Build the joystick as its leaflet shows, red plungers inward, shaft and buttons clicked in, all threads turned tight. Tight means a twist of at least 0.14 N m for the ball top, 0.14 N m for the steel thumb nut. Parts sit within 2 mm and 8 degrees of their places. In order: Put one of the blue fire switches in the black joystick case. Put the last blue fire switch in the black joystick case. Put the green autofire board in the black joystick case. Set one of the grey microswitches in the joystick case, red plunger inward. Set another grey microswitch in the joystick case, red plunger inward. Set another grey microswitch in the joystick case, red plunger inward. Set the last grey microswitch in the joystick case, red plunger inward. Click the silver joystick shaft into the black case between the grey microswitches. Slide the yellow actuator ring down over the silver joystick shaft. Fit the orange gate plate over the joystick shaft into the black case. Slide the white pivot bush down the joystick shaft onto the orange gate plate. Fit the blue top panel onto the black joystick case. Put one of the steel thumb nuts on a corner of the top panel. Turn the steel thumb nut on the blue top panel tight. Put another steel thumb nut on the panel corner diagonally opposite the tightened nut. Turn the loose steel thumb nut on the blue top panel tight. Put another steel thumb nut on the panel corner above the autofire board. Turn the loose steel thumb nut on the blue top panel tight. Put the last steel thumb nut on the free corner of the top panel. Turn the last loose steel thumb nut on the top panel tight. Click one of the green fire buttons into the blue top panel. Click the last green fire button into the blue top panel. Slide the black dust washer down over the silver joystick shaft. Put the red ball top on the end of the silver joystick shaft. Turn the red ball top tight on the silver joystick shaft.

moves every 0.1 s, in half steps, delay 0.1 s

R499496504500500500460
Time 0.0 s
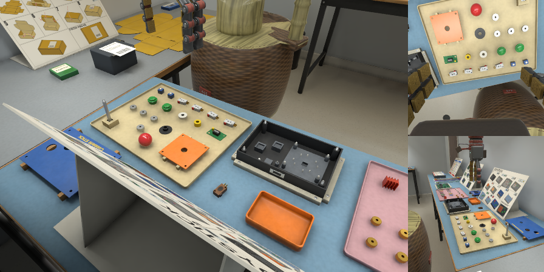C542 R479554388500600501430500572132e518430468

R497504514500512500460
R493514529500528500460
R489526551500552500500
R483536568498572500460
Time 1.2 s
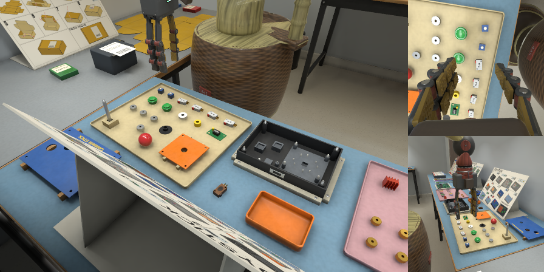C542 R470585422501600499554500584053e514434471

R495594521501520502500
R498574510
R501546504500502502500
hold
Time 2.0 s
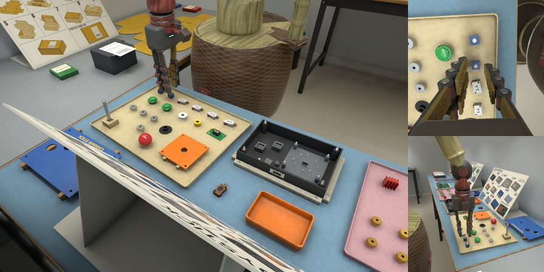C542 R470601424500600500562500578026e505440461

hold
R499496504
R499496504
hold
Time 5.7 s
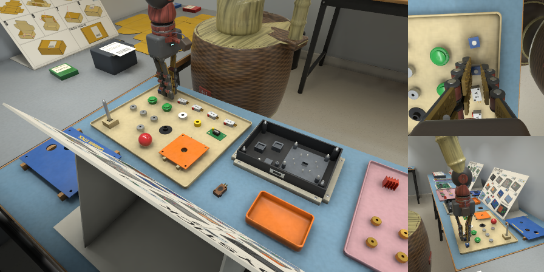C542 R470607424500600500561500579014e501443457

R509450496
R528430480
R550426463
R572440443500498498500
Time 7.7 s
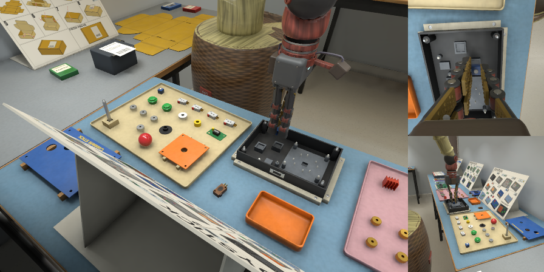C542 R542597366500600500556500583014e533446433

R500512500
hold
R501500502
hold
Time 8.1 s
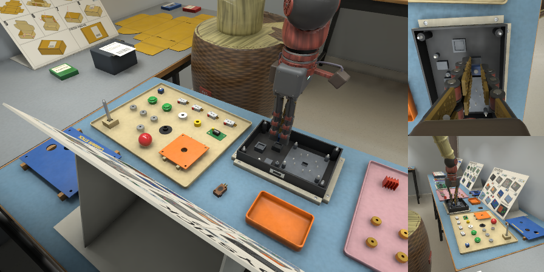C542 R542600365501600499556500583014e534448430

hold
R498506501502498500500
R496514501
R496516501
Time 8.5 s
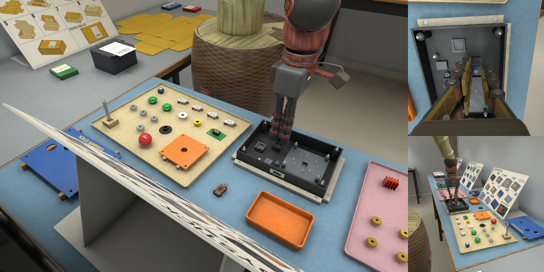C542 R542601365501600500556500583014e534449430

R500508502
R501504504
R501504504
R499504504
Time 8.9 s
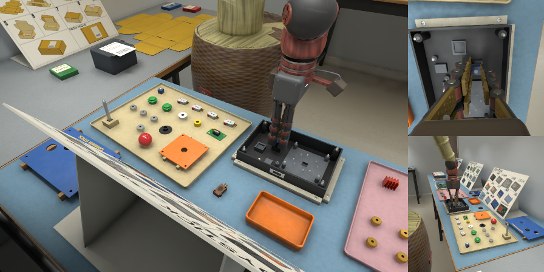C542 R542604365500600500556500583014e534450428

hold
hold
hold
R501496502500500500510
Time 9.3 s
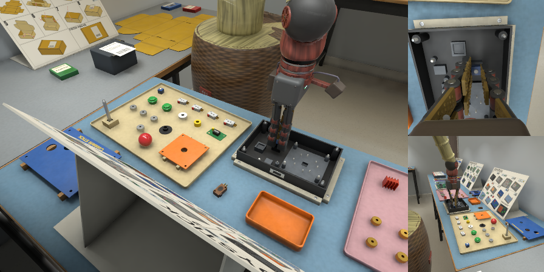C542 R542605365500600500556499583014e534451427

R501496502500500500507
hold
R500496502
hold
R499496504
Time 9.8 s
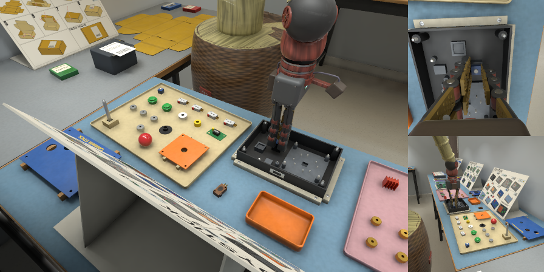C542 R542605365500600501556499583019e534451427

hold
hold
hold
R497474505
R489452512
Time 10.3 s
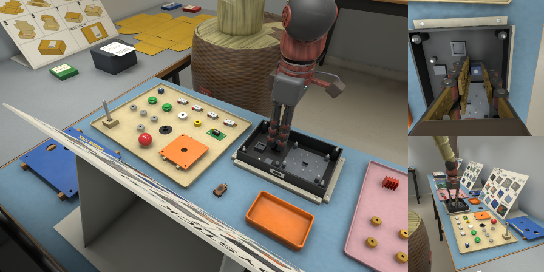C542 R542605365500600501556499583021e534451427

R463436532498498501500
R437442556500496500506
R414458574500496500500
R402478579
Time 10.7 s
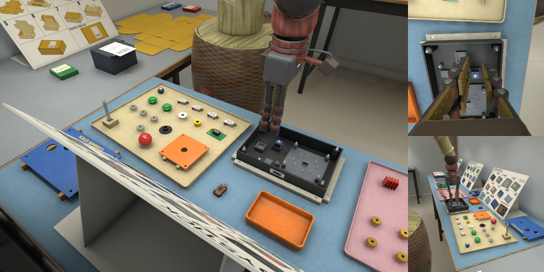C542 R533593373501600500554500584021e528442441

R399492582501498502500
R399498584501496502500
R398500586
R398498586501496502500
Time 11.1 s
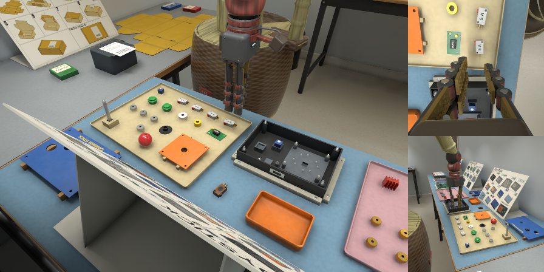C542 R515592387501600500553500585027e522439450

R399498584501496502500
R399498584501496502500
R398498586
R398498586501496502500
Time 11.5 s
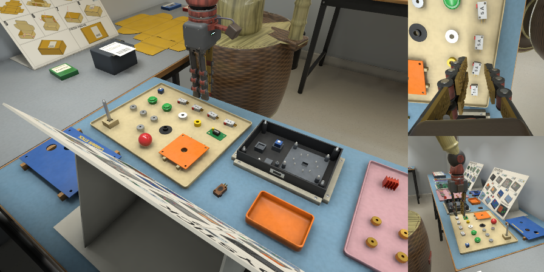C542 R495592404501600499551500586027e516437460

R398502586
R399506584501496504500
R404518579
R417532570
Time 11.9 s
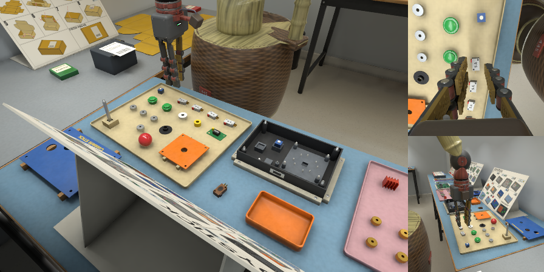C542 R474593421501600499549500587027e510436466

R442546550503498503500
R469548527
R489532512
hold
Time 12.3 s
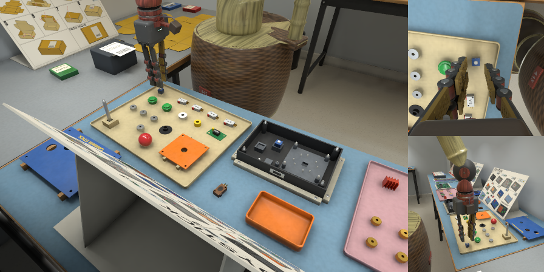C542 R462601431501600499547500588027e500440464

hold
hold
R500514502
R500528500500498500500
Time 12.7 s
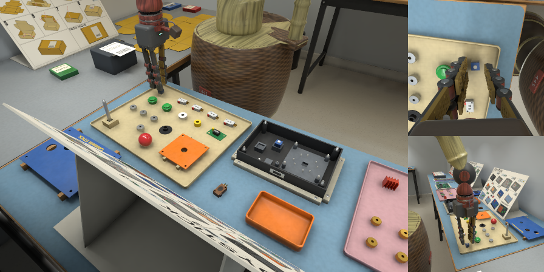C542 R462603431500600500547500588027e500441463

R500526502
hold
R501498502
hold
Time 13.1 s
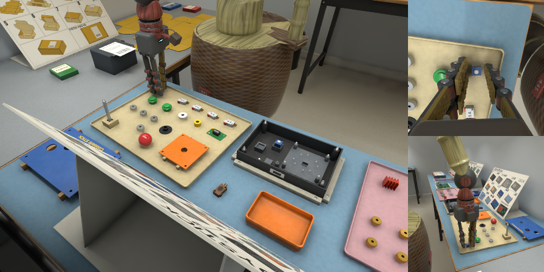C542 R461607431500600500547500589027e496443460

R501498502
R500498502500500500482
hold
hold
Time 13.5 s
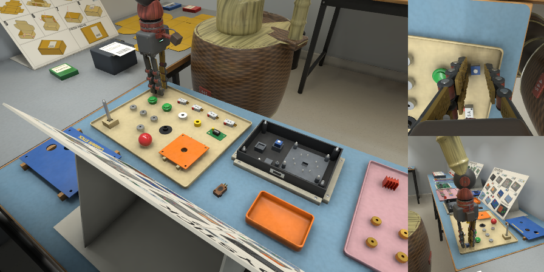C542 R461607431500600500547500589027e496443460

hold
hold
hold
hold
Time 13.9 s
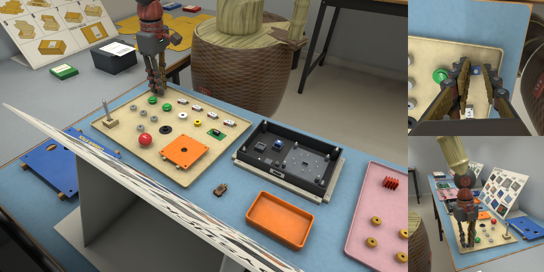C542 R461607431500600500547500589018e496443460

hold
hold
R500498502500500500494
hold
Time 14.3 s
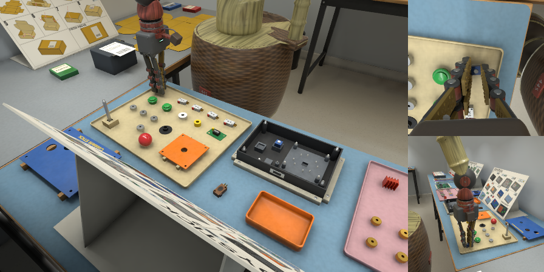C542 R461607431500600500547500589014e496443460

hold
hold
hold
hold
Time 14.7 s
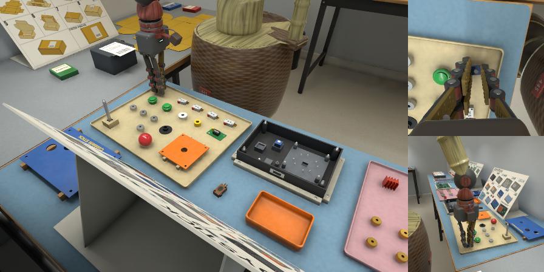C542 R461607431500600500547500589014e496443460

hold
R504476501
R512452495
R531434473498502500500
R558434450
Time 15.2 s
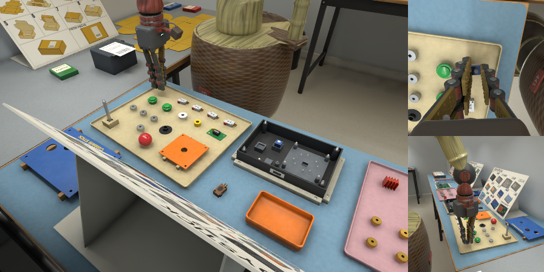C542 R463601430500600500547500588014e500441462

R575452428500504500500
R587474416500504498500
R591490413499504498500
R593496414499504496500
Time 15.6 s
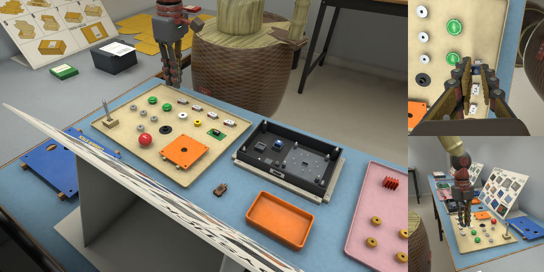C542 R478593415498600501549500587014e511437463

R595498414499504496500
R595498414497504497500
R595498414497504497500
R593496414497504497500
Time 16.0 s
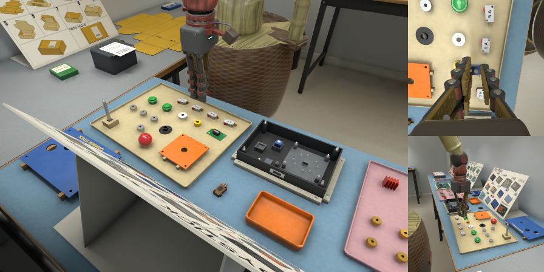C542 R497593397498600501551500586014e516438455

R593498414499504496500
R593498414499506498500
R593502414
R590506417499504498500
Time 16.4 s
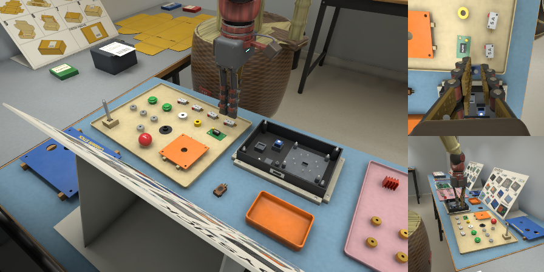C542 R516593379499600501554500584014e522441445

R577518428
R561530443499504498500
R535536467
R515532489
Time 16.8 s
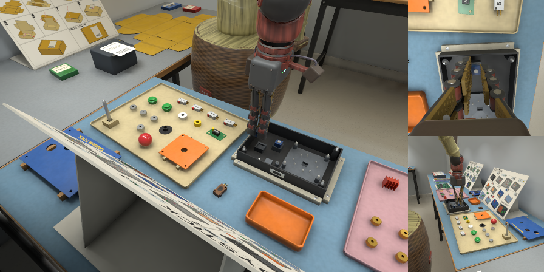C542 R530598365499600502556499583014e528446432

R501524502
R499514504
hold
hold
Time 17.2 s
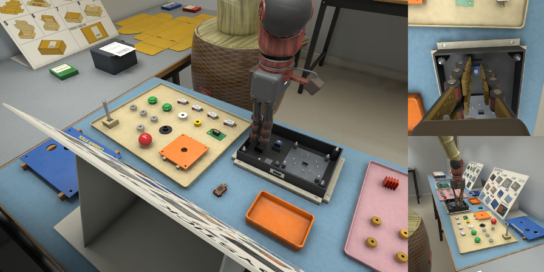C542 R531603365500600501556499583014e529449428

hold
hold
R500498502
R500500502
R500502502
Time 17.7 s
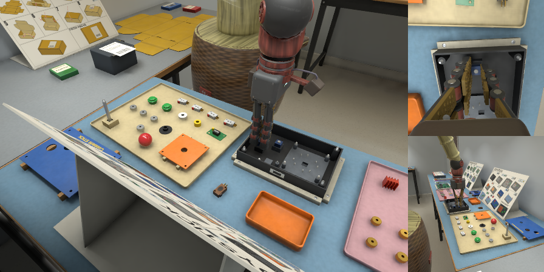C542 R531603364500600501556499583014e529450428

R501504504
R501506504
R501506504
R500502502
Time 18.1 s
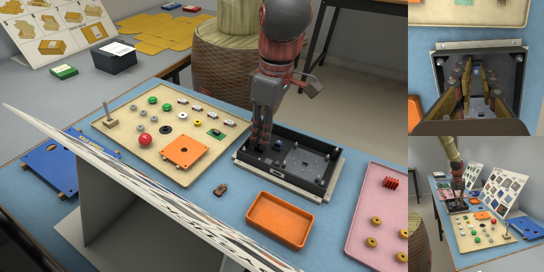C542 R531604365500600501556499583014e529450427

hold
hold
R500498502500498500510
R500498502500498500507
hold
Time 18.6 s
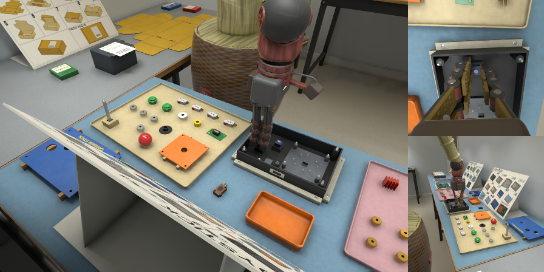C542 R531605365500600501556499583014e529451427

hold
hold
hold
hold
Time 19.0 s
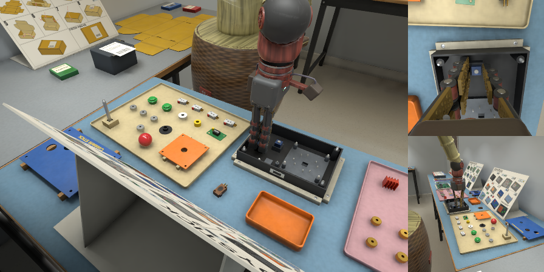C542 R531605364500600501556499583021e529451426

hold
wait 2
R499476504
R496456507
R473440518498504500500
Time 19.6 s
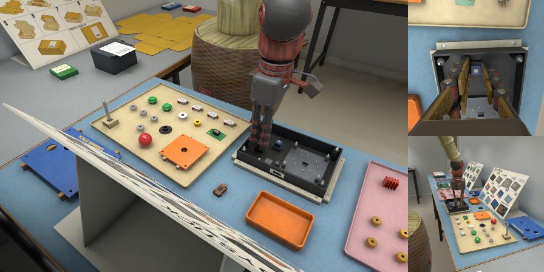C542 R531602364500600501556499583021e529450427

R446444536498508500500
R418460548498512500500
R406486555500514500500
R408518554502514500500
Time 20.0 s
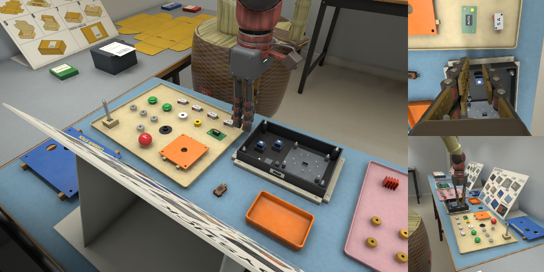C542 R519593372500600499561500580021e524443438

R423540545501510502500
R452552529501506502500
R480548516
R494530507
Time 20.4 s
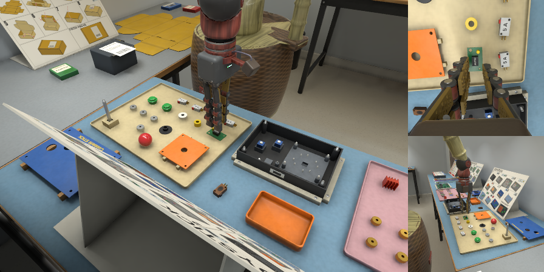C542 R505602379501600500566500575021e517445438

hold
hold
hold
R499508504
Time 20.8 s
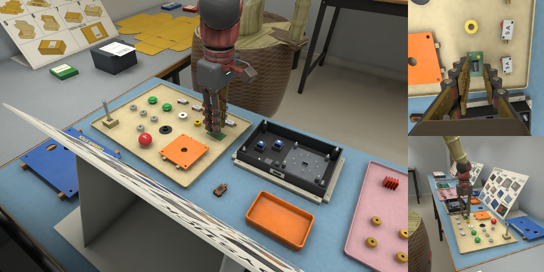C542 R505604380500600500566500575021e517447436

R497518503
R499516504
R500506500498500500500
hold
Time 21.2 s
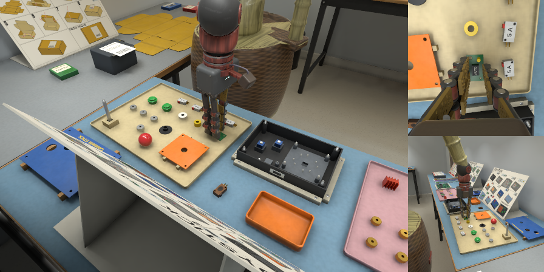C542 R505607380500600500566500575021e516448433

hold
hold
R500496502500500500487
hold
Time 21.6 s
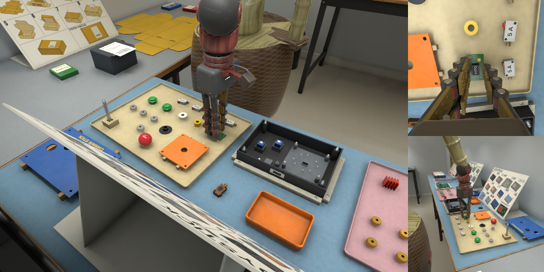C542 R505607380500600500566500575021e516448434

hold
hold
hold
hold
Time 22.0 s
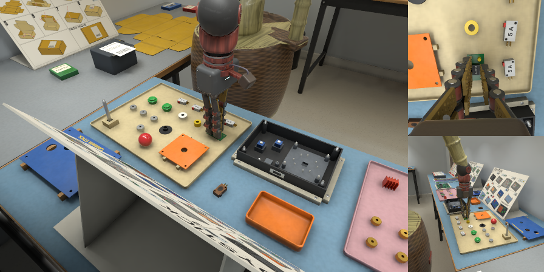C542 R505607380500600500566500575012e516448433

hold
hold
R499498504500500500495
hold
hold
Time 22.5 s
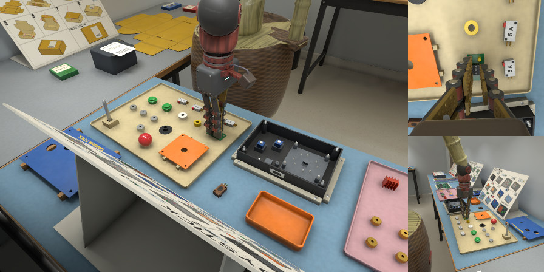C542 R505607380500600500566500575011e516448433

hold
hold
hold
R504476501
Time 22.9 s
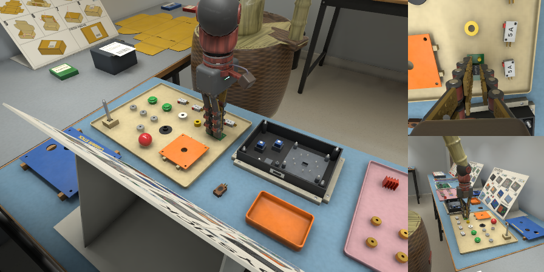C542 R505607380500600500566500575011e516448433

R507452496
R524426479500496500500
R544422463500494500500
R566438440500492500500
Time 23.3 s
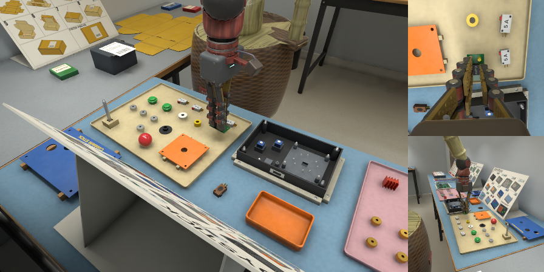C542 R508597377500600500564500577011e518445438

R580466425500490500500
R586492418502488499500
R586508420500490498500
R572526435499492498500
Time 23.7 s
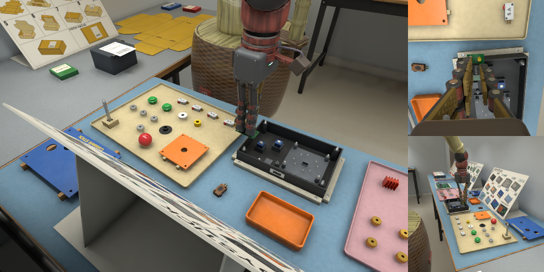C542 R526592359499600501558500581011e527446431

R553538453499494498500
R529540476499496498500
R512532493
R501522502
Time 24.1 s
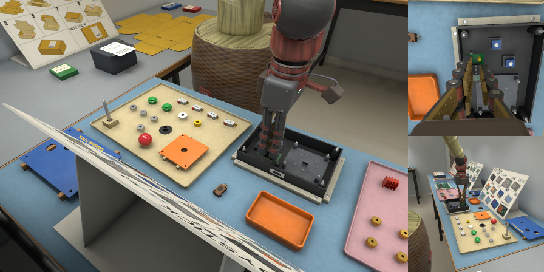C542 R533599352500600501556499583011e530452423

R499512504
R500504502
hold
hold
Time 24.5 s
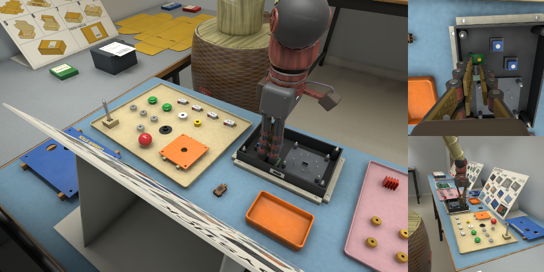C542 R534602352500600501556499583011e530453421

hold
R499498504
R499500504
R499502504
R500506502
